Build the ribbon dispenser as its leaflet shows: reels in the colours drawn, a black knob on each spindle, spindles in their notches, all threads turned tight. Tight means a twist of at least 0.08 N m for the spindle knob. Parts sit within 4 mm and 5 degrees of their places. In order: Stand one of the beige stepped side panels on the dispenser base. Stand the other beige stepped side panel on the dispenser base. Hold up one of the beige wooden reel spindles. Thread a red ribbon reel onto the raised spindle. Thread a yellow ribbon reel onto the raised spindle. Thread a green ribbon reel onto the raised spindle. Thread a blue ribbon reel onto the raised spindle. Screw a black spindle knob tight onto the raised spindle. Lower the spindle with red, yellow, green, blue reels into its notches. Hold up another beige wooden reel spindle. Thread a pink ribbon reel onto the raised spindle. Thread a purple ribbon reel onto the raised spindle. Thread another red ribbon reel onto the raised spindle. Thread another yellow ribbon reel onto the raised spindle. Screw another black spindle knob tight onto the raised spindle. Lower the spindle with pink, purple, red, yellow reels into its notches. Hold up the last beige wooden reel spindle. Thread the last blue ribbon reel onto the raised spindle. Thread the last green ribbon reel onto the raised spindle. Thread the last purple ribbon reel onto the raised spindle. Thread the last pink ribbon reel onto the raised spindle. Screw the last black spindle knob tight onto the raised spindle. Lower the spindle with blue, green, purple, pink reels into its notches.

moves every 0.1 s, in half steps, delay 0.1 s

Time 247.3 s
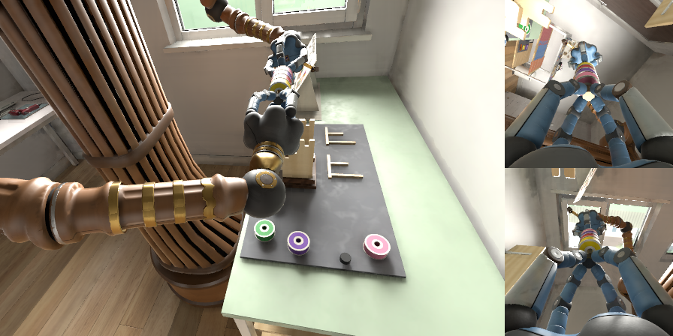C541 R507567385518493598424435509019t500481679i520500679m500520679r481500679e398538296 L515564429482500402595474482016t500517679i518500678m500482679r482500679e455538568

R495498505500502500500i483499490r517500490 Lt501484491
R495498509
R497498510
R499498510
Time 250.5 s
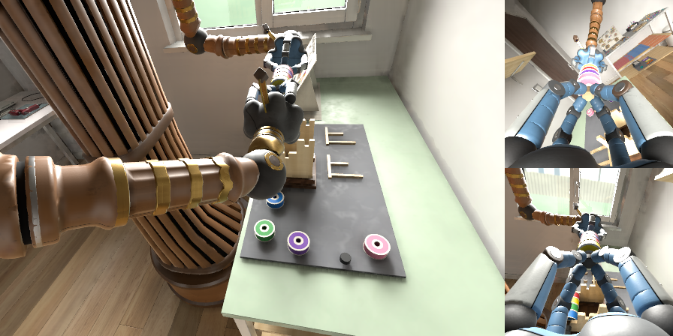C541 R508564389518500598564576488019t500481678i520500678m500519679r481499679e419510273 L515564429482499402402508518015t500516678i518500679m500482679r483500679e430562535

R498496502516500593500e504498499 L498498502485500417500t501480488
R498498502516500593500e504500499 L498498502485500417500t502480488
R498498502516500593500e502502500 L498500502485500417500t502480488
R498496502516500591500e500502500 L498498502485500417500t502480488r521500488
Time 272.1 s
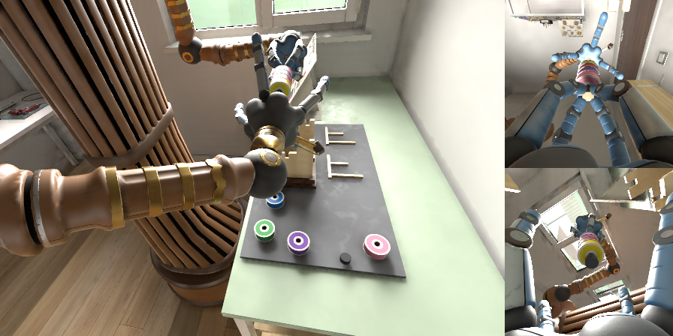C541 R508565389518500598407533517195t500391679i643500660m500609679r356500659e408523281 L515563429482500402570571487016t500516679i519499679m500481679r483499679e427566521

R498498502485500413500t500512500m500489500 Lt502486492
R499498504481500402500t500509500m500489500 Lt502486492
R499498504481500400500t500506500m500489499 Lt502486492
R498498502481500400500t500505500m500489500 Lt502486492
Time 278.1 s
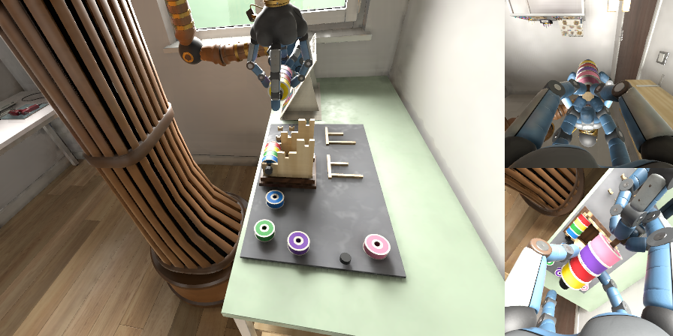C541 R511563409501600507598500481051t500464678i616500677m500535678r383500677e503474302 L515563429482499402570571487016t500516679i519499679m500481679r483499679e426566522

Lt501495497i496500498m500509495r505500497
Lt500501500i501500500m500499500r499500500
Lt500501500i501500500m500499500
Lt500502500i502500500m500499500r499500500
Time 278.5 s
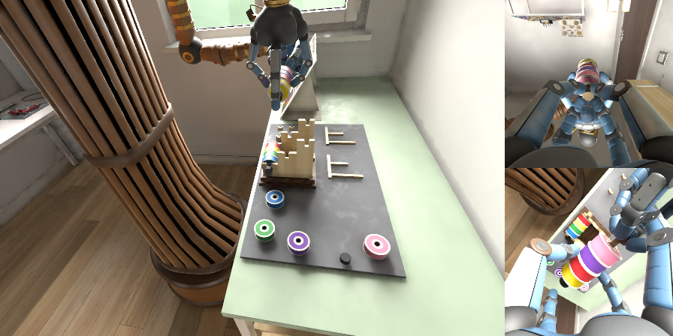C541 R511563409501600507598500481051t500464678i616500677m500535678r384500677e503474302 L515563429482499402570571487020t500518679i520499679m500479680r481499680e426566522

Lt500502499i502500499m500498499r498500499
Lt500505499i504500499m500496499r495500499
Lt500510499i509500500m500491499r490500499
Lt500514500i514500500m500487500r486501500
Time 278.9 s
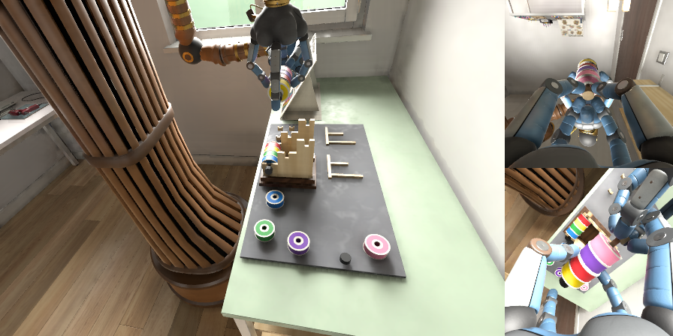C541 R511564409501600507598500481051t500464678i616500677m500535678r384500677e503474302 L515563429482499402570571486029t500524678i524499678m500475679r476499679e426566521

Lt500516500i517500500m500484500r483501500
Lt500517500i519500500m500482500r482500500
Lt500516500i517500500m500483500r483500500
Li511501500m500489500
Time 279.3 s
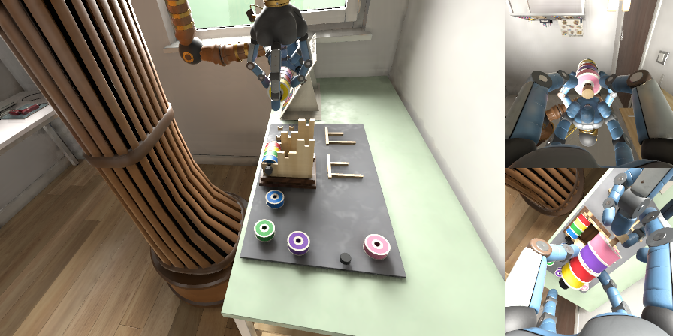C541 R511564409501600507598500481051t500464678i616500677m500535678r384500677e503474302 L515563429482499402570571486069t500544678i545499678m500456679r456500678e426566521

hold
hold
L501498520
L506498546e503498504
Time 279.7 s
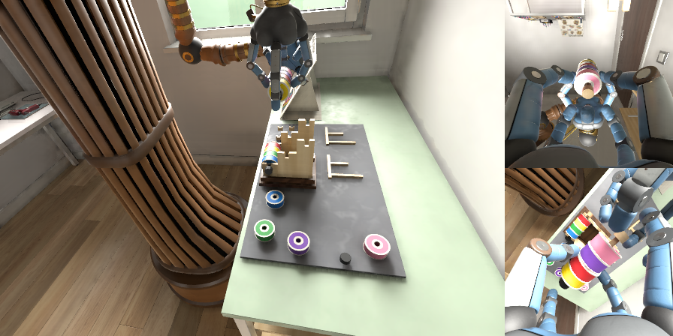C541 R511564409501600507598500481051t500464678i616500677m500535678r384500677e503474302 L516563431482499402570571486080t500550679i550500678m500451679r450500679e426566522

L509500565e505498505
R498500500 L508500576e506500501
R500526498498500500500e503508506 L487502570e488494516
R501562494494500501500e506526513 L461506558501500504500e467486539
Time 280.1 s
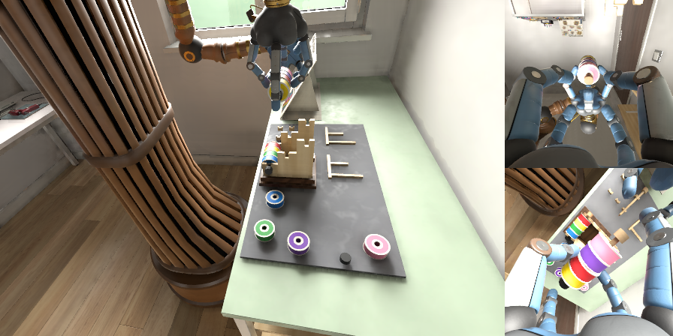C541 R511566409501600506598500481051t500464678i616500677m500535678r384500677e503474303 L516564446482499402570571487080t500550679i550500678m500450679r450500679e425565525

R503590492492500501500e507544519 L436510537507500535500e447474557
R505604489492500501500e503554522 L421510516514502575500e438464569
R505602491494500501500e501552520 L416510505516502595500e439458573
R503592494496500501500e498548518 L414512503517502601500e443454570
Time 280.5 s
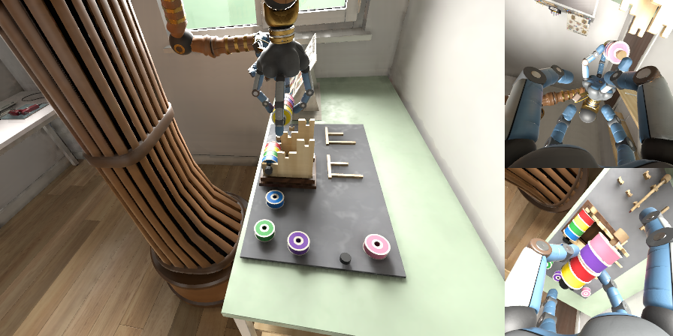C541 R513588407500600500598500481051t500464678i616500677m500535678r384500677e504485308 L501566451482500402529595494080t500550679i550500678m500450679r450500679e411557540

R503574496e496540513 L414512505517502601500e446450566
R503556496e495532509 L416510505519502600500e450446565
R502532498 L416510503519502600500e456442564
L416512503517502599500e462440561
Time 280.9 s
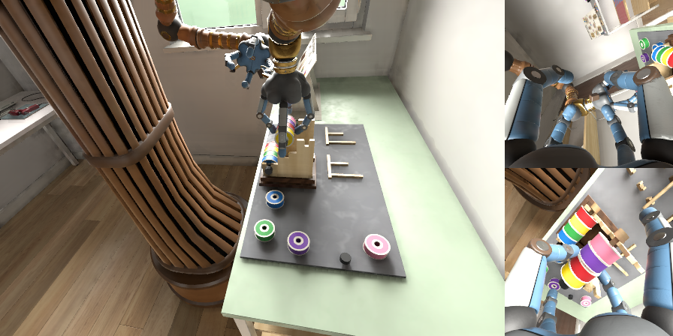C541 R514601406499600500598501481051t500464678i616500677m500535678r384500677e504492310 L483569452482500402454588509080t500550679i550500678m500450679r450500679e399544555

R498498498 L424510504517500599500e473442558
R498498498 L436508504519500600500e489446556
L458506501519502600500e513456555
L484502500517502599500e537466552
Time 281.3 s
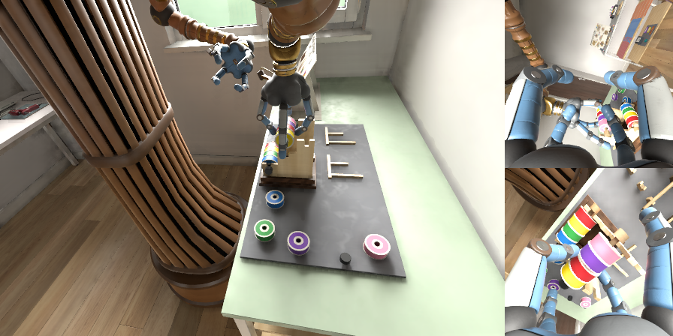C541 R514601406500600500598500481051t500464678i616500677m500535678r384500677e504492310 L469571453482500402406529517080t500550679i550500678m500450679r450500679e396532567

L498500500517502599500e549468550
L498498500519500598500e553466550
L498498498519500598500e555464549
L496498499519500596500
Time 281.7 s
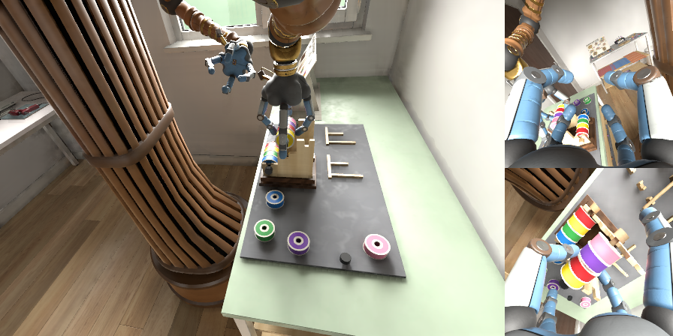C541 R514601406500600500598500481051t500464678i616500677m500535678r384500677e504493310 L469570453481500402413453516080t500550679i550500678m500450679r450500679e407524579

L496500499512500565500e540476527
L498500498503498524500
hold
hold
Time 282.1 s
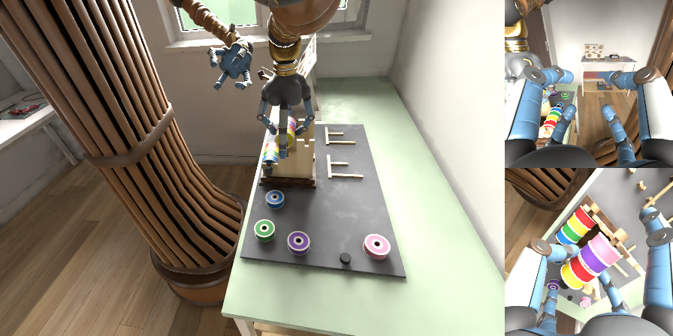C541 R514601406500600500598500481051t500464678i616500677m500535678r384500677e504492310 L469571453482500402431429513080t500550679i550500678m500450679r450500679e412521582

hold
hold
L497500496
R500498498 L497500494
hold
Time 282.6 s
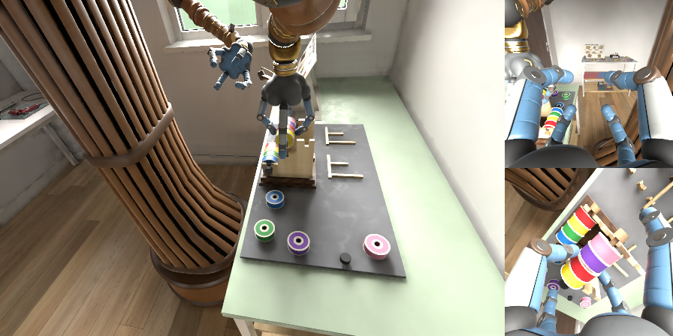C541 R514601406500600500598500481051t500464678i616500677m500535678r384500677e504492310 L469571453482500402430429513080t500550679i550500678m500450679r450500679e412522582

hold
hold
R499506496504498499500
R501512496508498497500
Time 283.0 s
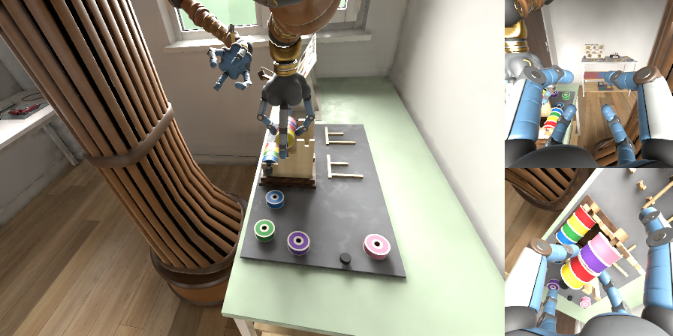C541 R514602406500600501598500482051t500464678i616500677m500535678r384500677e503493309 L469571453482500402430430513080t500550679i550500678m500450679r450500679e412522582

R502516498
R500518498502500500500
R500518498
R500516500
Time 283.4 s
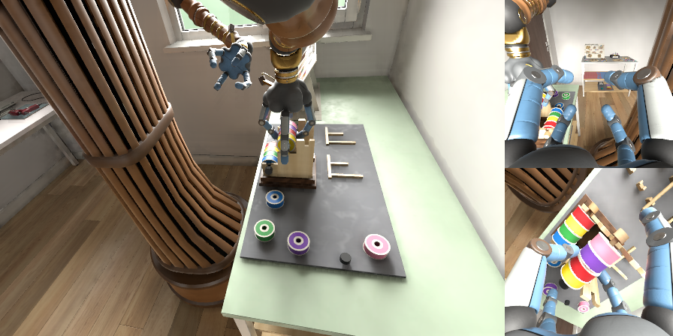C541 R515606406500600503598500482051t500464678i616500677m500535678r384500677e501495308 L469571453482500402430430513080t500550679i550500678m500450679r450500679e412522582

R500518500
R502520498 L498500498
R499520496
R498520498e501506504
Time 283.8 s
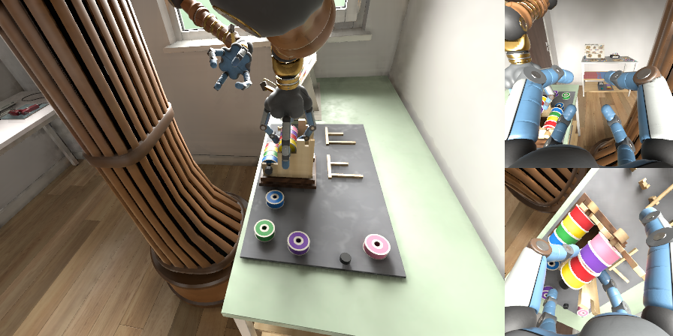C541 R515611406500600503598500482051t500464678i616500677m500535678r384500677e501498309 L469571453482500402430430513080t500550679i550500678m500450679r450500679e412522581

R498518498
R498514498
R498512498
R498510498
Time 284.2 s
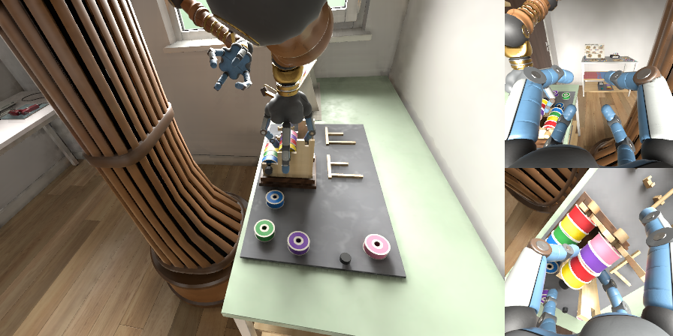C541 R515615406500600503598500482051t500464678i616500677m500535678r384500677e500500310 L469571453482500402430430513080t500550679i550500678m500450679r450500679e412522581

hold
hold
hold
R500500498t500505498m501492497
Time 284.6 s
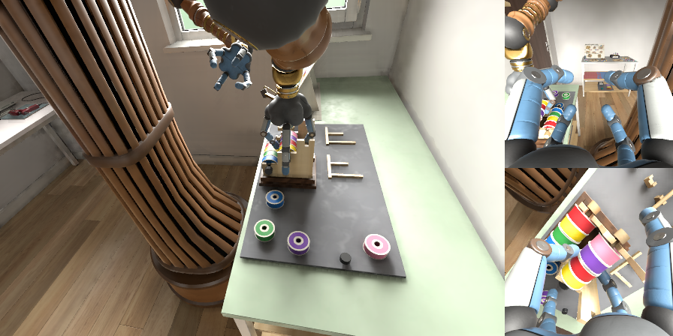C541 R515615406500600503598500482051t500464678i616500677m500535678r384500677e500500310 L469571453482500402430430513080t500550679i550500678m500450679r450500679e412522581

Rt500501500m500499500
Rt500499500m500501500
Rt500498500m500502500
Rt500498500m500502500
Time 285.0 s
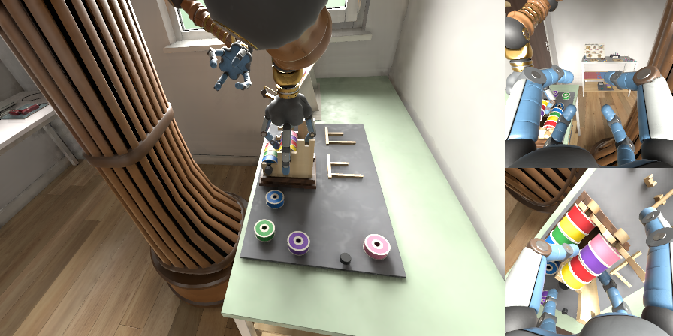C541 R516615406500600503598500482055t500462678i616500677m500537678r384500677e500500310 L469571453482500402430430513080t500550679i550500678m500450679r450500679e412522581

Rt500497500m500502500
Rt500491500i513500494m500510500r487500493
Rt500491500i519500489m500511500r483500491
Rt500493501i518500489r479500487
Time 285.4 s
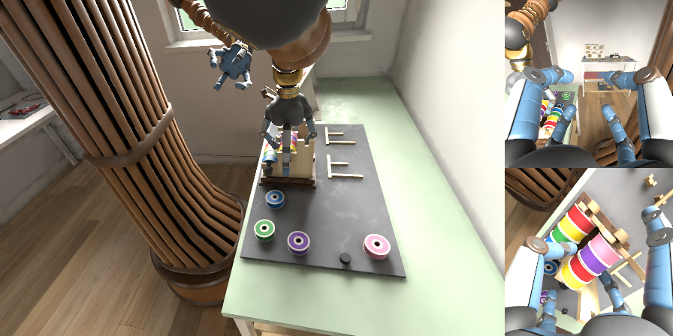C541 R516616406500600503598500482071t500454678i626500672m500544678r375500672e500500310 L469571453482500402430430513080t500550679i550500678m500450679r450500679e412522581

Rt500497501i514500490m500505501r484500489
Ri513500490r487500490
Rt500499500r491500493
R498488498i506500495
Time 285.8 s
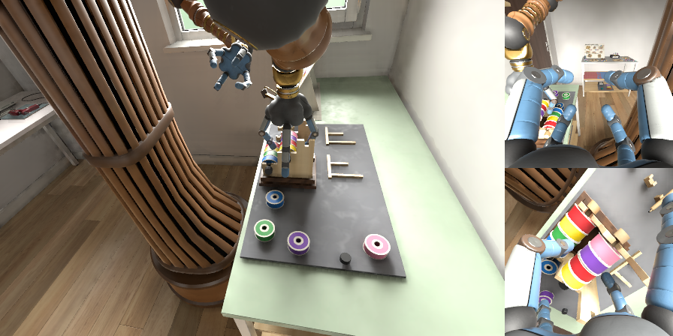C541 R516616406500600503598500482079t500451679i643500660m500549679r357500660e500500310 L469571453482500402430430513080t500550679i550500678m500450679r450500679e412522581

R497468496r498500498
R497442496r499500499e509464489
R498416500498500500500i501500499e517448492
R498406500496498501500e520444495
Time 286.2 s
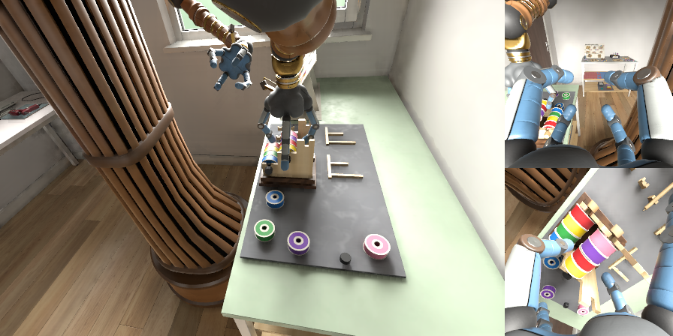C541 R516603405501600503598500482079t500450679i645500658m500549679r354500658e502493308 L469571453482500402430430513080t500550679i550500678m500450679r450500679e412522581

R496410502494500503500e520448499
R496434502e517460504
R498470500e508480503
Re502498502
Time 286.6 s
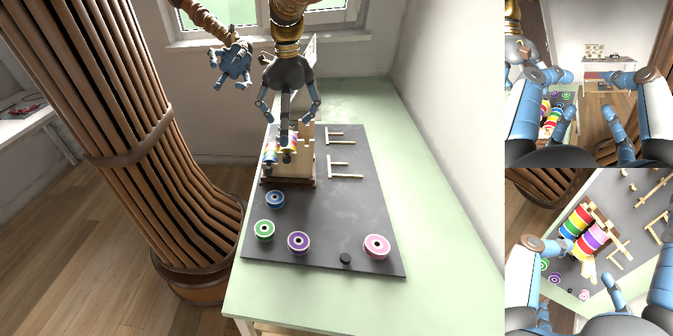C541 R515590406500600500598500482079t500450679i646500658m500549679r354500658e505485308 L469571453482500402430430513080t500550679i550500678m500450679r450500679e412522581

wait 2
R498498498
Rm500501500
Rt500491503i495500504m500509502r505500504
Rt500474505i484500512m500528505r516500512
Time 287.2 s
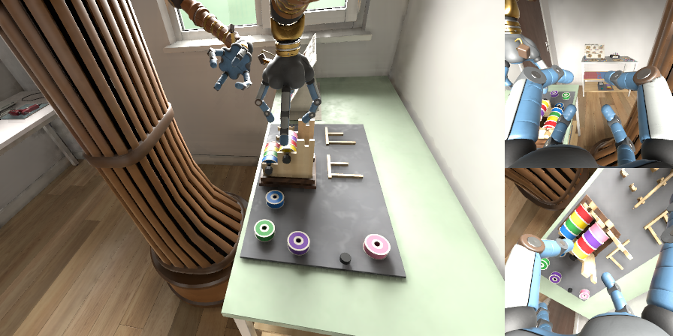C541 R515590406500600500598500482083t500448680i645500658m500551679r355500658e505485308 L469571453482500402430430513080t500550679i550500678m500450679r450500679e412522582

Rt500456503i472500518m500545503r528500518
Rt500453497i470500516m500545498r530500516
Rt500469496i478500511m500535495
Rt500483496r511500504
